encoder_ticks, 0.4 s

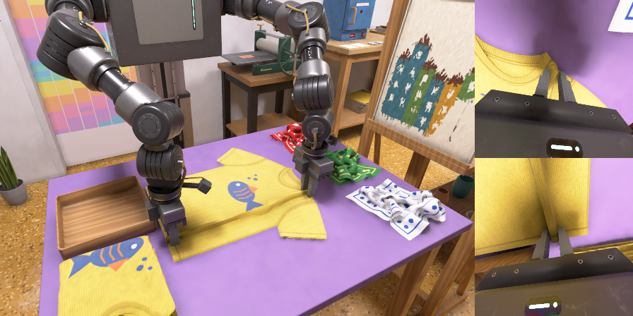R joints 84 8 -125 54 -56 15 -127, 625 -187 814, 0 0 -100, 100 -1 0, 18. L joints 84 10 -126 54 -55 16 50, 629 207 814, 0 -1 -100, 100 -1 0, 18. Torso joints 789. Base. Camera 1140 -280 1335, -76 39 -52, 46 89 0
3000,2143,620,2667,1414,2217,605,18,3000,2161,615,2658,1418,2230,2618,18,789,0,0,2048

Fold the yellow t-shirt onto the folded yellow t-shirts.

2996,2142,619,2662,1418,2217,603,9,2995,2158,612,2649,1421,2232,2614,9,788,0,0,2048
